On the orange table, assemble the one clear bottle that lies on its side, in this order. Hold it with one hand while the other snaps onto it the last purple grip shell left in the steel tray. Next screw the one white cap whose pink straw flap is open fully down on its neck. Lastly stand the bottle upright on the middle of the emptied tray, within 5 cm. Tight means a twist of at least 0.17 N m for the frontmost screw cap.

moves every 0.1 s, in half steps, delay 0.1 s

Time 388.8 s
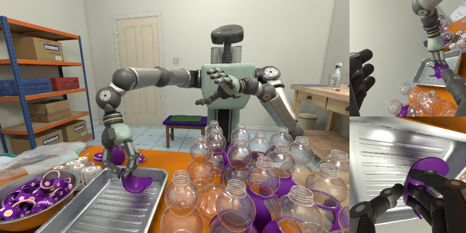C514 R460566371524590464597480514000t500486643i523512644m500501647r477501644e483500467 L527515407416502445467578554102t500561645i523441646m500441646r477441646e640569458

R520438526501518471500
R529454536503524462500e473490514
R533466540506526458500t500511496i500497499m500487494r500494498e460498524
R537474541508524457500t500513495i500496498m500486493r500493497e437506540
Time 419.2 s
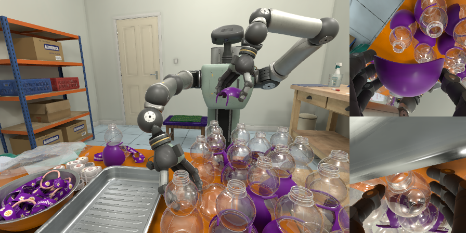C514 R505577355541580457559512580064t500458645i523535647m500539647r477540647e497510461 L552519419463592489544507410091t500555645i523447647m500446647r477457647e650460449

Ri500495500
Ri500495500
Ri500495500
Ri500495500
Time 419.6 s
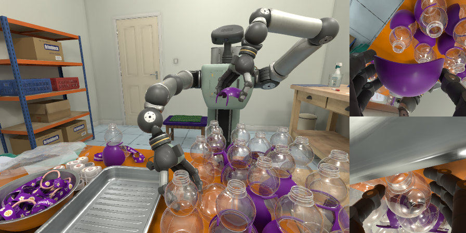C514 R505578355541580457559512580064t500458645i523531647m500539646r477540647e497510461 L552519419463592489544507410091t500555645i523447647m500446647r477457647e650460449

Ri500495500
Ri500495500
Ri500495500
Ri500495500
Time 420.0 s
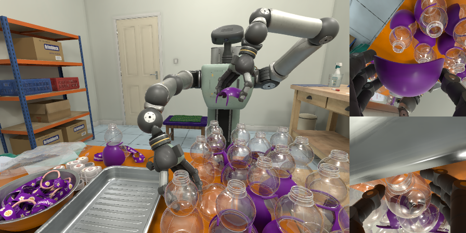C514 R504578355541580457559512579064t500458645i523526647m500539646r477540647e497510461 L552519419463592489544507410091t500555645i523447647m500446647r477457647e650460449

Rt500501500i500499500
Rt500510499i500496499m500495500r500495500
Rt500519497i500493498m500491499r500491499
R501494506t500524495i500489496m500488498r500488498 Lt500477499m500514501
R493472509500500500500
R483446516t500523496i500487497m500487499r500486498
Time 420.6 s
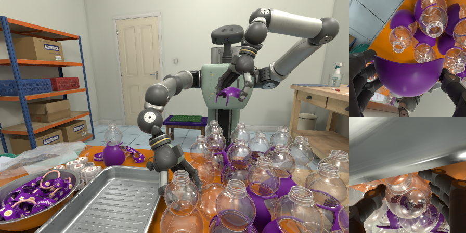C514 R504578355541580457559512579059t500461645i523523646m500537646r477538647e497510461 L552519419463592489544507410091t500555645i523447647m500446647r477457647e650460449

R471424524t500523495i500489497
R458418529
R440418537i500489497m500488498
R422426547501496502500e465458520
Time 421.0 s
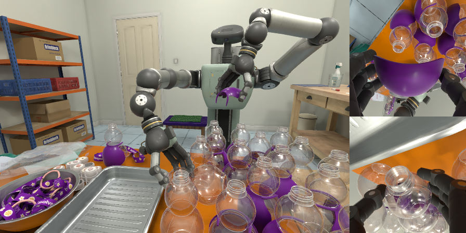C514 R499566357541580457559513579058t500461645i523522646m500537646r477538647e489502464 L552519419463592489544507410091t500555645i523447647m500446647r477457647e650460449

R414436553500486509500e486460513
R418444551498474516500e499462507
R434456553499458522500e498462510
R452470560499446529500e493460514
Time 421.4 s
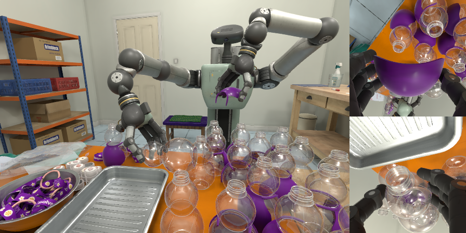C514 R479549368540583460550517585058t500461645i523522646m500537646r477538647e483492468 L552519419463592489544507410091t500555645i523447647m500446647r477457647e650459449

R474484575499442529500e479452527
R492494586500440526500e465444539 L497500503
R515504600501440523500e452448551 L475512509499500503500
R534510609502442521500 L450524515500498504500
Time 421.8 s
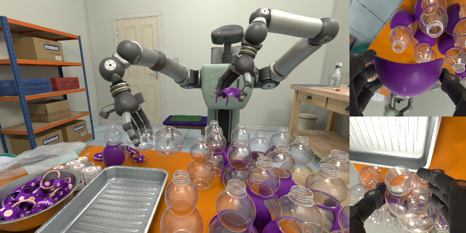C514 R472546383536590477505523597058t500461645i523522646m500537646r477538647e477480475 L552520419463592489544507410091t500555645i523447647m500446647r477457647e650459449

R548516610504444518500 L422538521502496504500
R555524607504450514500 L400546526502496504500
R546544580504464509500 L392552527502496506500
R533564551504478505500 L392554527501494506500e406528490
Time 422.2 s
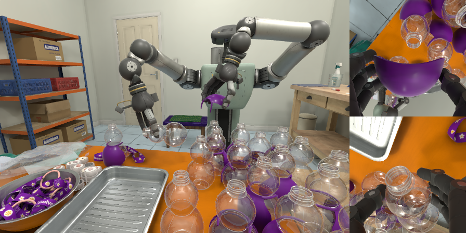C514 R481549407530595491463520591058t500461645i523522646m500537646r477538647e464472490 L536527423461591489545509411091t500555645i523447647m500446647r477457647e637463445

R520574526503488501500e480546494 L398560520501494506500e409530496
R508570509 L411564515501496506500
R503552501 L436572504
R503532501 L463572494
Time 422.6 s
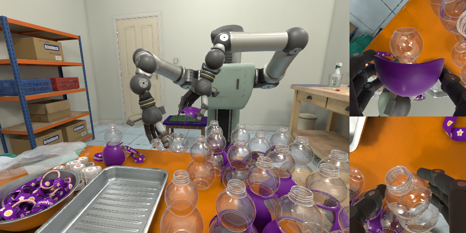C514 R485565414529596496453518586058t500461645i523522646m500537646r477538647e459479491 L513541428458590489548512413091t500555645i523447647m500446647r477457647e618470444

R505514502 L483554492
R503502503 L493536494
L497518499
hold
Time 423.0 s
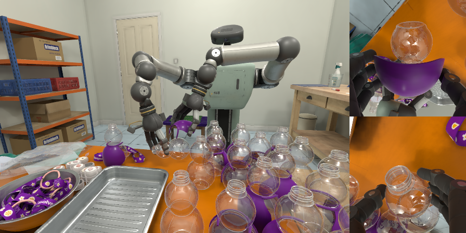C514 R485569414529596496453518586058t500461645i523522646m500537646r477538647e458481491 L507553426457590489548512413091t500555645i523447647m500446647r477457647e611477442

hold
R503498501
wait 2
R502498499 L504496500
hold
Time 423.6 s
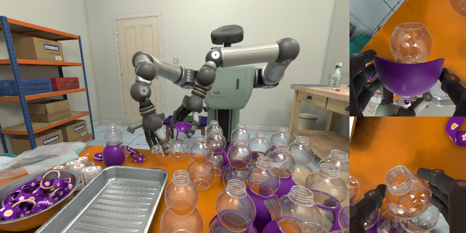C514 R485569413529596496453518587058t500461645i523522646m500537646r477538647e458481491 L507554426457590489548512413091t500555645i523447647m500446647r477457647e611478442

hold
R503498501
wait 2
R503500501t500532491i500485496m500482497r500481497 L497518499503496501500t500466495i500519500m500520500r500517497
R503502501t500536488i500483494m500480496r500479496 L491538495503492503500t500462494i500521500m500523500r500520497
